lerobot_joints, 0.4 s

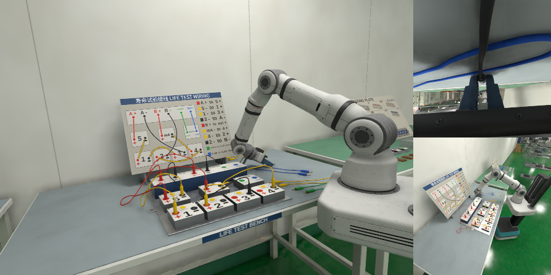R joints 18 58 92 -60 68 -32, 514 -331 15, -44 -71 -56, 85 -52 -1, 11. Torso joints 512. Base. Camera 33 874 421, 58 -79 -19, -81 -58 -7
{"j1.pos": 17.5, "j2.pos": 58.1, "j3.pos": 91.8, "j4.pos": -60.4, "j5.pos": 67.6, "j6.pos": -32.2, "grip.pos": 10, "t1.pos": 511.6, "forward.pos": 0.0, "left.pos": 0.0, "turn_left.pos": 0.0}

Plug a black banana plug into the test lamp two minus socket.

{"j1.pos": 17.5, "j2.pos": 56.4, "j3.pos": 92.5, "j4.pos": -60.1, "j5.pos": 68.0, "j6.pos": -33.1, "grip.pos": 0, "t1.pos": 511.8, "forward.pos": 0.0, "left.pos": 0.0, "turn_left.pos": 0.0}
